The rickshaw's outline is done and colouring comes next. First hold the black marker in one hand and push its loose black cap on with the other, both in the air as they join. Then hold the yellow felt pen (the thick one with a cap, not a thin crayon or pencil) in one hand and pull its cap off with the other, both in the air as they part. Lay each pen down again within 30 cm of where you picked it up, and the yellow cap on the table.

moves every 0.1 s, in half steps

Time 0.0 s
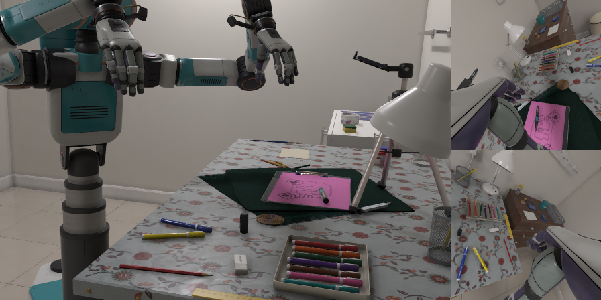C513 R450523502500600500550500414093t515490622i521603619m504605623r487605619l472601598e362509522 L531523586500600500449500586093t515510622i521397619m504395623r487394619l472398598e522525672

hold
Lm500501500
Li498500500m500515501r500508502l500502501
Li496500500m500539494r500536501l501519507
Li495500500m501558477r501558485l504543503
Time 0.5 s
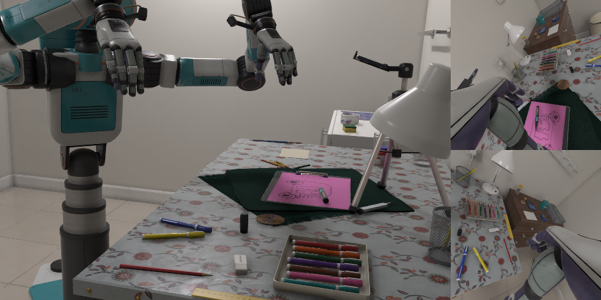C513 R450523502500600500550500414093t515490622i521603619m504605623r487605619l472601598e362509522 L531523586500600500449500586091t515510622i519397619m504412623r487406622l472403601e522525672

Lm502551466r503560464l509560482
Lm502529471r504538462l509548467
Lr503516472l507526470
Lm501503493l503507484
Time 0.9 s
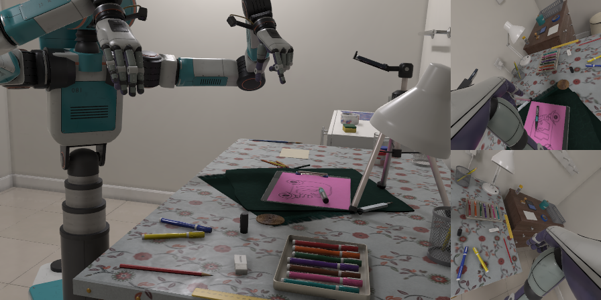C513 R450523502500600500550500414093t515490622i521603619m504605623r487605619l472601598e362509522 L531523586500600500449500586065t515510622i516397619m506463589r491468582l481467574e522525672

hold
Rm500499500 Lr500501498l501500498
Ri498500500m500485501r500493502l500498501 Lr500500498
Ri496500500m500461494r500464501l501481507
Ri495500500m501442477r501442485l504457503 Lr500500499
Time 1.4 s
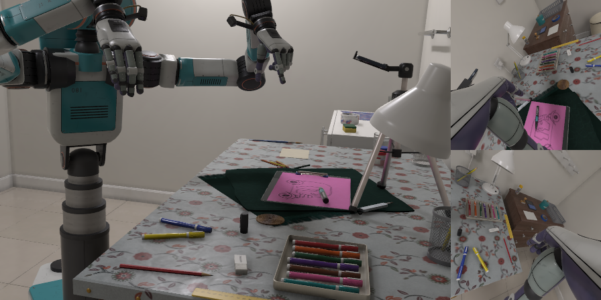C513 R450523502500600500550500414091t515490622i519603619m504588623r487594622l472596601e362509522 L531523586500600500450500586065t515510622i516397619m507464587r491468578l482467571e522525672

Rm502449466r503439464l509440482
Rm502471471r504462462l509452467
Rr503484472
Rm501497493l503493484
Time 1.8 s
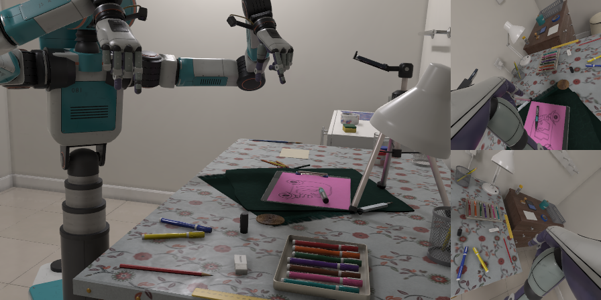C513 R450523502500600500550500414066t515490622i516603619m506538591r491534587l480536581e362509522 L531523586500600500450500586065t515510622i516397619m507464587r492468578l482467571e522525672

Rr500499494
R503504501t500502500l501499498 L502504499500498500500t500498500
R511510503501500497500t500510502i500491503m500499498r500499497l501499497 L507512496500494500500t500490502i500509503m500501499r500501498l501501499
R527524503502500496500t500502500i500499500m499500500r500500499l501500499 L517526493500488500500t500498500i500501500m499500500r500500499l501500500
